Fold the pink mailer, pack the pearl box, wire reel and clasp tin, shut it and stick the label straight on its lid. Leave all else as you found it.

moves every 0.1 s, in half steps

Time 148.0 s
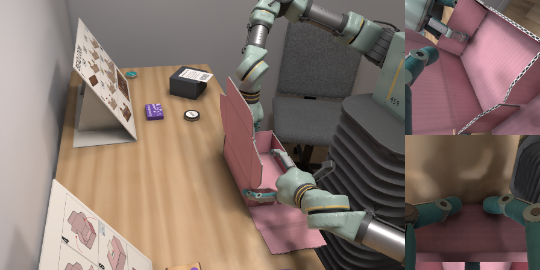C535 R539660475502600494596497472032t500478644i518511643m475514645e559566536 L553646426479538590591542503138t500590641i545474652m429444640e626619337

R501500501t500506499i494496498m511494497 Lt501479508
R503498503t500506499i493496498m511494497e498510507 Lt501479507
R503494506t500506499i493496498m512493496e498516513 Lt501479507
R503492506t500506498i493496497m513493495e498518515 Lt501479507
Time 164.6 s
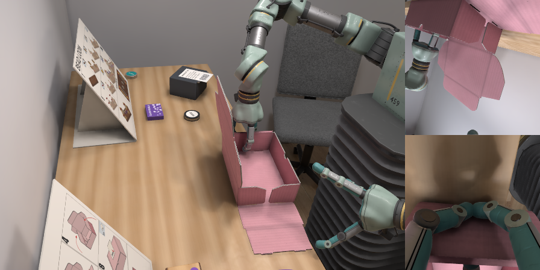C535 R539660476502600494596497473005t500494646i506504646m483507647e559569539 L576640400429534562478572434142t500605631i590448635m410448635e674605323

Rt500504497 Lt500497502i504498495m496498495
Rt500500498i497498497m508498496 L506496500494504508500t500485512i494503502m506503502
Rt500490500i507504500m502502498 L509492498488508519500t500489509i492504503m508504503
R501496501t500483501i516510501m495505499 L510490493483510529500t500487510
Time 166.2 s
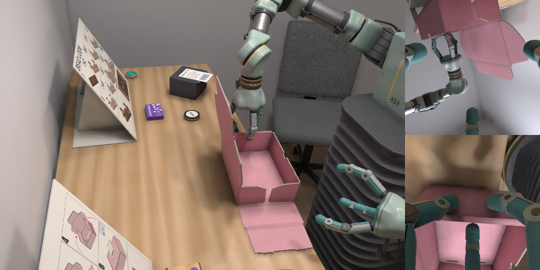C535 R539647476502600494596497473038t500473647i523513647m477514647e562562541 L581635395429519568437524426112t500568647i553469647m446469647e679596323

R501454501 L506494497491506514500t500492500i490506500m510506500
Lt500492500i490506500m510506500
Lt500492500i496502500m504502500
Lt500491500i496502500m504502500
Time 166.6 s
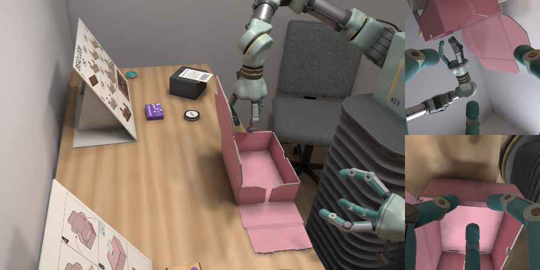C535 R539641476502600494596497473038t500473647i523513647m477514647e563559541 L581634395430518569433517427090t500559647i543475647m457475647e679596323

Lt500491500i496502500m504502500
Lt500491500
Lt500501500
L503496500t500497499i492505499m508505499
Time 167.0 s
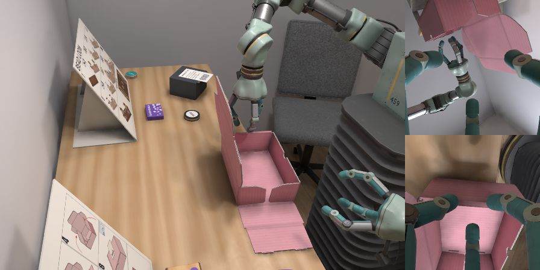C535 R539642476502600494596497473038t500473647i523513647m477514647e563559541 L581634395430518569433517427077t500548647i539477647m461477647e679596323

Lt500496500i499500500m501500500
Lt500495499i496502499m504502499
L501496501t500497500i503498500m497498500
hold
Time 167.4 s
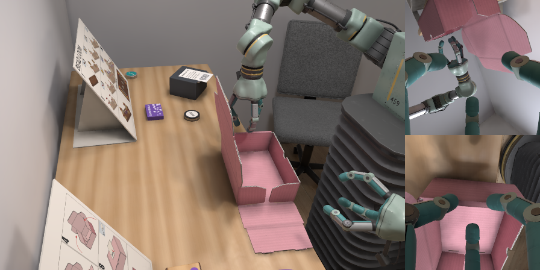C535 R539642476502600494596497473038t500473647i523513647m477514647e563559541 L581634395430518569433517427070t500545646i536479646m464479646e680596323

hold
Rt500501500
Rt500510501i498500503m502499503
Rt500531499i497501507m504497505
Rt500549490i491499507m507495507
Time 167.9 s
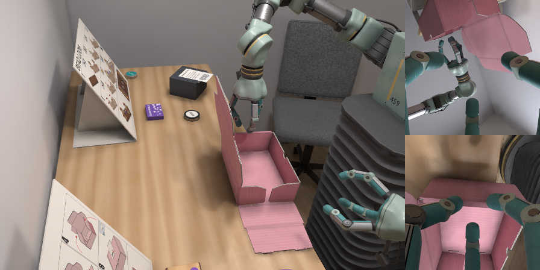C535 R539642476502600494596497473030t500484648i523514650m477513650e563559541 L581634395430518569433517427073t500545647i538478646m462478646e680596323

Rt500547484i492499505m506496506
Ri492498502m506496503
Rt500513491i495498500
Rt500506495i496498500
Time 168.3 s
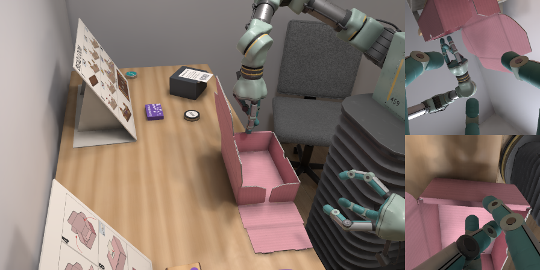C535 R539642476502600494596497473031t500529634i516514655m482510656e563559541 L581634395430518569433517427073t500545647i538478646m462478646e680596323

Ri498499500
R503498497499508499500
R506496483496534496500t500501499
R510492469493560490500
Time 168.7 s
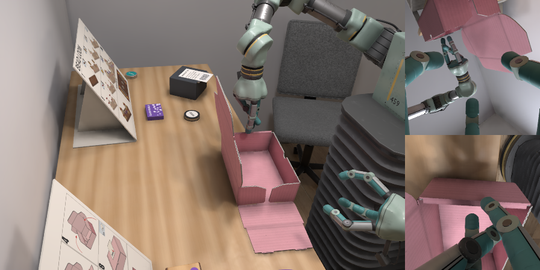C535 R539642475502600493595496468030t500533630i513512655m485508655e563559541 L581634395430518569433517427073t500545647i538478646m462478646e680596323

R512490459491578487500
R512490457489584485500
R513492458491584487500
R515492457491584487500
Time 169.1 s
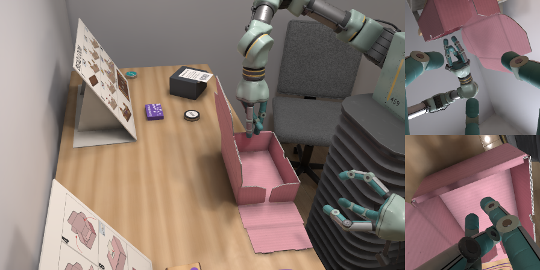C535 R541640469505599487573488433030t500534630i513512655m485508655e562560539 L581634395430518569433517427073t500545647i538478646m462478646e680596323

R515492457491584487500
R518492454491582484500
R519498447494570481500
R523508439498552477500e485514448
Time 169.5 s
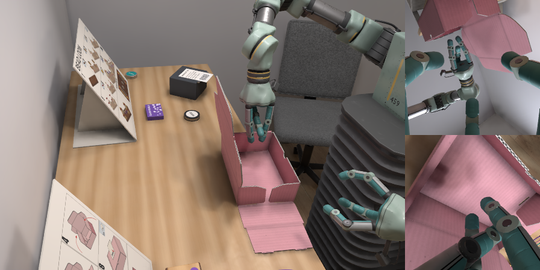C535 R544639459506598479527478406030t500534630i513512655m485508655e561561536 L581634395430518569433517427073t500545647i538478646m462478646e680596323

R527522426501530472500e478528425
R531532418503514468500
R534538412504504463500
R532542419504500466500
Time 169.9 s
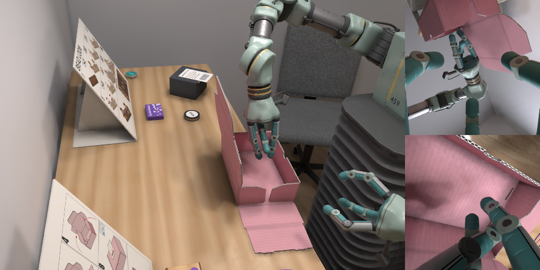C535 R549644446520596480510477403030t500534630i513512655m485508655e557567522 L581634395429518569433517427073t500545647i538478646m462478646e680596323

R531550439501500477500
R529558463
R526562479
R526558484
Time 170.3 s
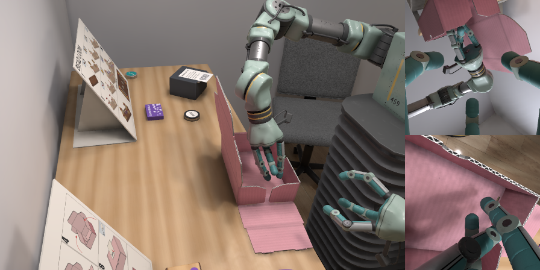C535 R554654437530593480507477403030t500534630i513512655m485508655e555576512 L581634395430518569433517427073t500545647i538478646m462478646e680596323

R527540491
R530520500
R528504507500496500500
R525498510500494500500
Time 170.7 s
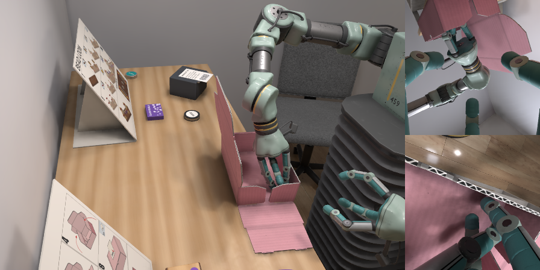C535 R559660436530593481508477403030t500534630i513512655m485508655e555578512 L581634395430518569433517427073t500545647i538478646m462478646e680596323

R521496511500492500500
R522496509500492500500
R521498511500492500500
R515496516498494504500 L501500501500498500500
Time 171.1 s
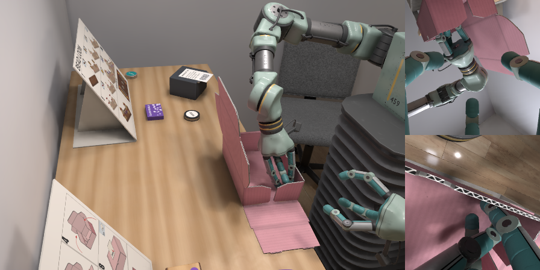C535 R562659437531593482512477403030t500534630i512512655m485508655e555578512 L581634395430518569433517427073t500545647i538478646m462478646e680596323

R487494533497496514500 L501512501500494500500
R458490552495498527500 L503524500500490500500
R439488564493500534500 L503532500500488500500
R436492567493500534500 L503534497499488501500
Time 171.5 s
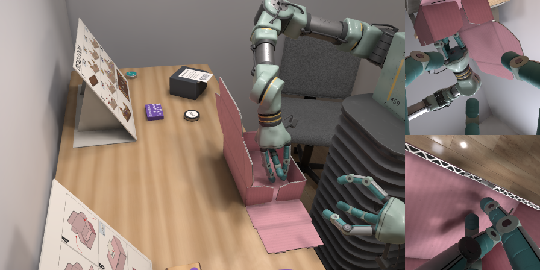C535 R557659444520596480517477404030t500534630i512512655m485508655e555574520 L581638394427517566437517424073t500545647i538478646m462478646e679598323

R445498558494500529500 L501534499499488501500
R454508547496500522500 L502534496499486501500
R469518531 L500536497500486500500
R481528520500500506500 L503536497500486500500
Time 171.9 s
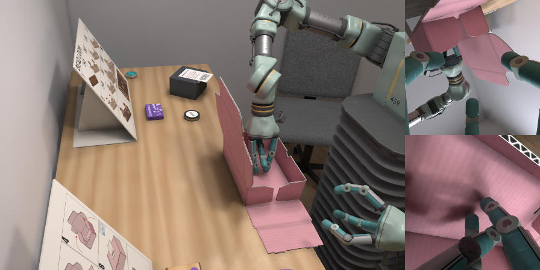C535 R547660452506597477520476405030t500534630i512512655m485508655e556572528 L581644393422517560443517420073t500545647i538478646m462478646e678600323

R488532514 L501536499500486500500
R491532511 L503532497500488500500
Rm498498500 L501522499
Rm497497501 L499510499499496499500
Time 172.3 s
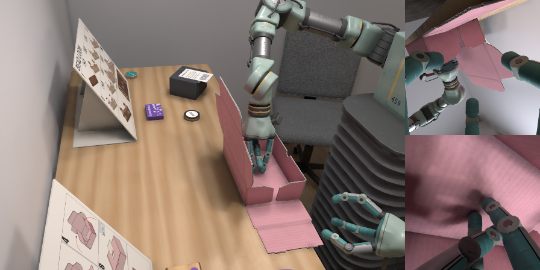C535 R546661453504597475521475405030t500533630i513515656m488511655e556574529 L582650393418517554448517416073t500545647i538478646m462478646e675602323

R500530506
Ri499496500m495496501
L499498501500500500500
Ri498495499m494495501
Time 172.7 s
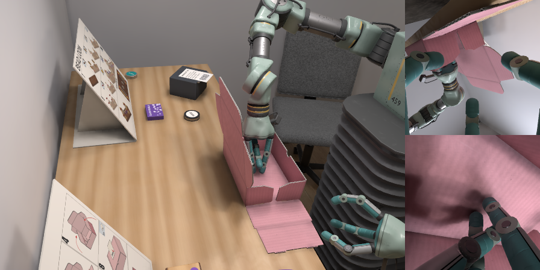C535 R545661453505597475521474406030t500533630i514515656m490511655e556574530 L581650392417518553449517416073t500545647i538478646m462478646e675602323

Rm493495501
Ri498495499m492494501
Ri499495499m488496501
Ri499494499m490494501
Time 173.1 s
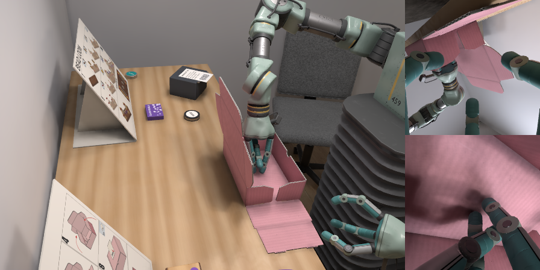C535 R546661453506597475521474406029t500533630i513514656m490510655e556574530 L582650392417517553449517416073t500545647i538478646m462478646e675602323

Rm489493501 L497498503
Ri499494499m488493501 L496498504
Ri498493499
Rm487493500
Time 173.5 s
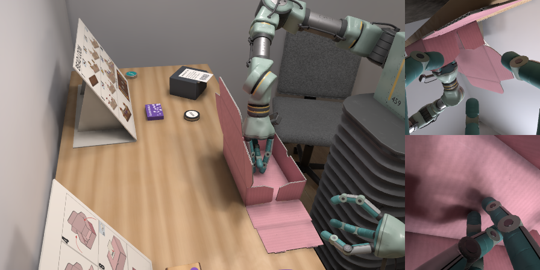C535 R545661453505597475521474406028t500533630i514514655m489509655e556574530 L581650392417517554449517416073t500545647i538478646m462478646e674602323

Rm486493500
Ri498493499m486493500
Rm485494500 L499500501
Rm485495500 L497516503
Rm485496500 L497542503
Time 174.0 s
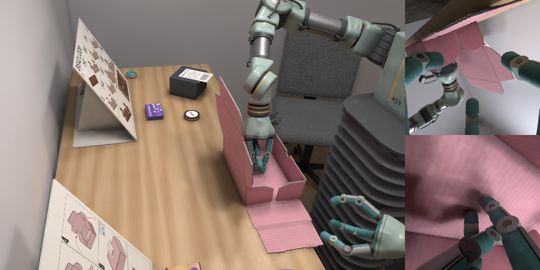C535 R545661453505597475521474406028t500533630i513513656m487505655e556574530 L581652392417517553449517416073t500545647i538478646m462478646e674602323

Ri498493499m484497500 L491558502e469534504
Ri497492498m483499500 L487562501e466536504
Rm482500500 L475544499
Rm483500499 L463524498
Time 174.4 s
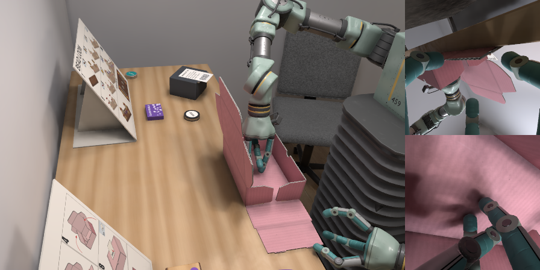C535 R546661453504597475521475406029t500533630i511511655m483506654e556574530 L578661392417517554449517416073t500545647i538478646m462478646e668607323

Ri499495499m484501500 L452504498
Ri499494499m486500501 L448498496
Ri500495500 L458482495501498499500
Rm492500502 L472462499504498496500
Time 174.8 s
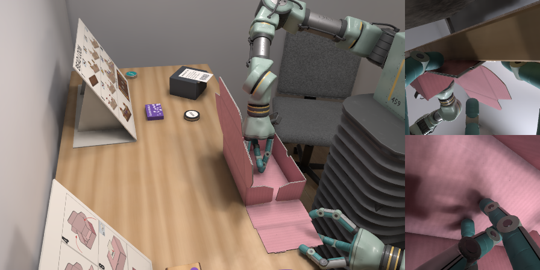C535 R546661453505597475521474406034t500533630i511512655m476507653e556574530 L571661392417517554449517416073t500545647i538478646m462478646e662609324

Ri500494499m493500502 L479442500510496493500
Ri500494500m494500503 L473432503515496489500
Ri500494499m496500502 L463430510520496487500
Rm496500502 L454430518525496486500e472476502
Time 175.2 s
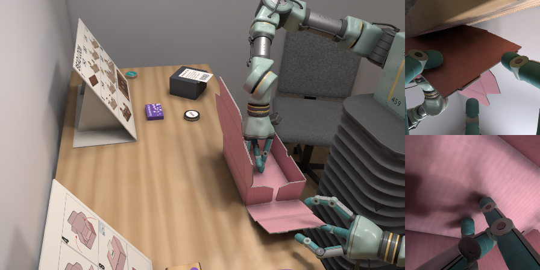C535 R545661453504597475521475406033t500533630i512510655m477506654e556574530 L566650392417517553452528417074t500545647i541478646m462478646e663605323

Ri495492497m496501502 L457436533526494484500
Ri502498500m497502502 L467444547526494484500i497500500
Ri505502501m497502502 L478460558523496484500
Ri507506502m498503502 L482472560519496488500
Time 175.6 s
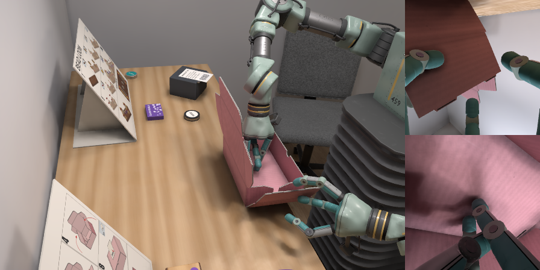C535 R544661453502597475521475406026t500533630i507504654m480507655e556573530 L560641399417517554458545421073t500545647i539479646m462478646e656601324

Ri507507501m498504502 L488490557514494495500i497499500
Ri507508501m498504502 L492508553511488503500
Ri505507501m499504501 L495526545507492505500i499498500
Rm500504501 L493538536503502503500i501498501e455530516
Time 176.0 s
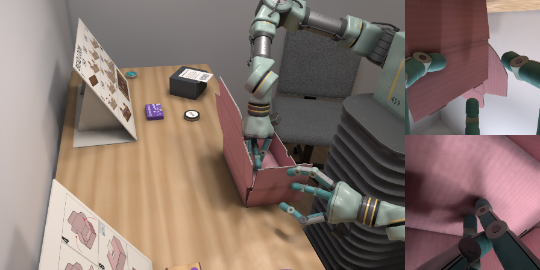C535 R544661454501597475521475405027t500534630i508509654m482507656e556573530 L559642408415513551461549422071t500545647i535479646m462478646e646604326

Ri504504501 L486532526497522497500i502498501
Rm500504500 L482522522492538491500i503498501
Rm501504500 L484508515491540490500i504498501e506516500
Rm500505500 L490504509492532491500i505498501
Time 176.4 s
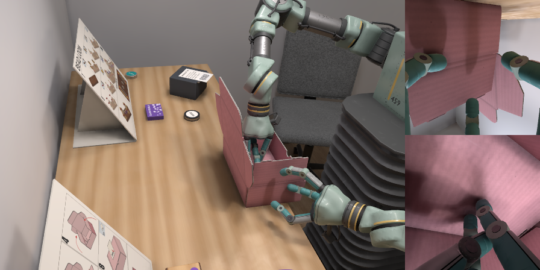C535 R544661453501597475521475405027t500534630i508509654m483507656e556573530 L556646412427519566449548429070t500545647i535479646m462478646e643606327

Rm501505501 L493506504493520493500i506497501e518548502
L490506507495514494500i506496501e519564509
Rm502505500 L488504505495512494500i507496500e522582512
Rm501506500 L493500504496512496500e522584515
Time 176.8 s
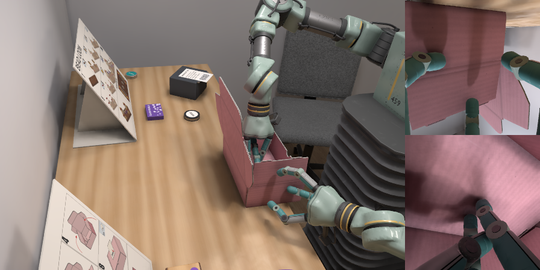C535 R544661453501597475521475405027t500534630i508509654m482507656e556573530 L555647412434524571444548432071t500545647i537479646m462478646e647616328

L494500503497514497500i507496501e511562515
Rm503506500 L496500504497514497500i506496501
L494500508493522495500
Rm504505500 L489500515489536494500
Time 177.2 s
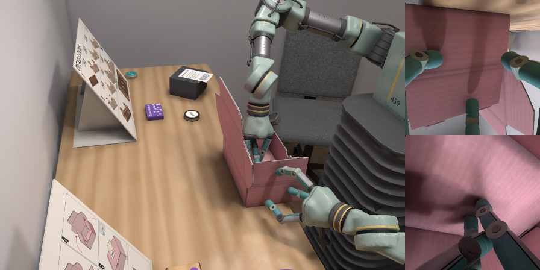C535 R544661454501597475521475405027t500534630i508509654m483508656e556573530 L555647413442528577439548437074t500545647i540477647m462478646e648624330

L486500521485546492500
Rm505505500 L485498522483552491500
L489498521488540492500i502497500
Rm504506500 L494498514493524495500
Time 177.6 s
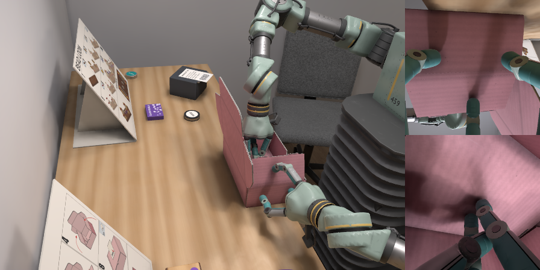C535 R544661454501597475521475405026t500534630i508509654m484507656e556573530 L553648415464536586427546450075t500545647i542476647m461479646e637624334

Rm506505499 Li500498500m500499501
Rm507504499 Li499499500m500498501
Rm506505499 Li498499500
Rm506505499 L500498506497500500500t500502500i499499500m498496501
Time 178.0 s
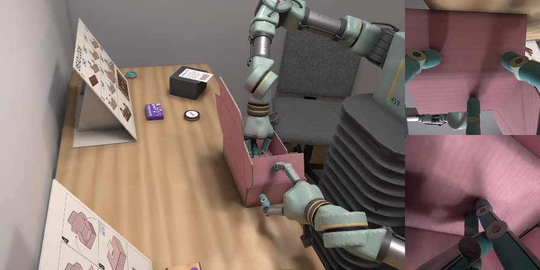C535 R544661454501597475521475405026t500534630i508509654m484508656e556573530 L553648416468537587425547453075t500545647i542476647m461479646e635624334

Rm507504498 L498500507492504500500
Rm505506499 L497498511483510496500m498495500
Rm504507499 L495498515478516493500m498496500
Rm505506499 L492500518473518492500t500499500i499500500m499497500
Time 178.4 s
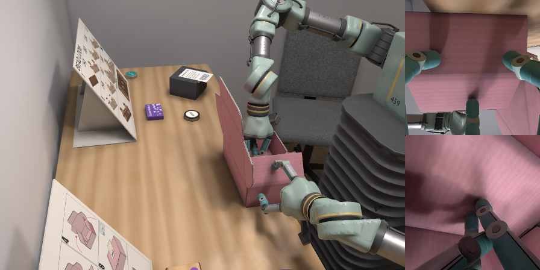C535 R544661454501597475521475405027t500534630i508509654m484508655e556573530 L553648417472543586424545453078t500546647i541475647m460477647e632621335

L494500517472518493500t500497500i497502500m503501500
Rm505506500 L494502517469514493500t500494499i492505499m509505499
Ri505504501m504507500 L497502514469508493500t500490499i487509498m514508498
L497506514466504493500t500502500i499501500m500499500
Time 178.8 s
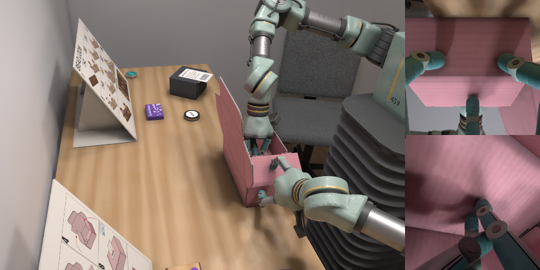C535 R544661454501597475521475405027t500534630i508509654m483508655e556573530 L552648419483560578422540452064t500539646i536480646m466480646e624614337

Rm507506499 L498506513466500493500
Ri505503501 L497506514465500494500t500503501i501498501m497498501
L498506513465500494500i499499501
Rm508505499 L498506513465500494500t500498500m500500501
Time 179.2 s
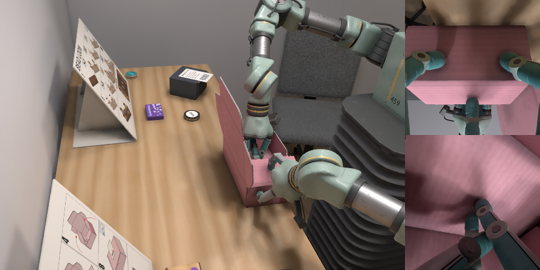C535 R543661454501597475521475405027t500534630i508509654m483509655e556573530 L552649420485573567423534446070t500543647i538479647m463478646e618607340

L499508511466500493500
Ri505504501 L498508510466498493500t500498500i497501500m502501501
Rm508505499 L500510508466498493500t500494499i492503499m507504499
L500510508465500494500t500490498i488506497m512507497
